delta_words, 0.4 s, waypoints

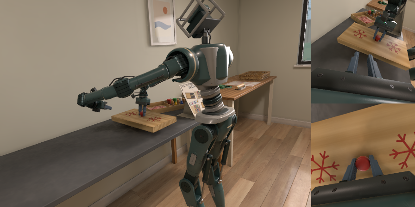R -134 439 1432, -15 98 -15, -73 -1 68, 33. L -336 329 1266, 43 47 77, 87 1 -49, 24. Base. Camera 1336, -2 25 97, 100 8 0

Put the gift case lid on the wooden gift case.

R left 4 up 60 away 5 tipaway 0 close 10 L right 0 B500500500
